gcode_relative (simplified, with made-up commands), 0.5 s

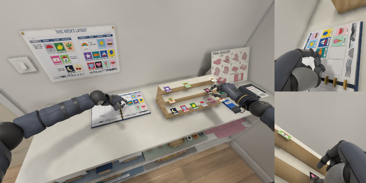R 550 -558 156, 67 10 -73, 73 10 68, 10, tips 15 29 125, 15 64 126, 6 44 74, -10 41 66, -22 39 59. L 591 34 49, 3 -3 -100, -74 68 -4, 0, tips 33 -78 94, 29 -110 121, 6 -41 64, -10 -37 59, -22 -38 54. Base. Head -9 42. Camera 132 -12 605, 73 -12 -67, -15 -99 0

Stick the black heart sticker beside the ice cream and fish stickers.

T1 G91 G1 X7.2 Y-19.9 Z-11.0 A-0.4 B0.5 C0.4 S10.3
T2 G91 G1 X-2.3 Y3.9 Z0.2
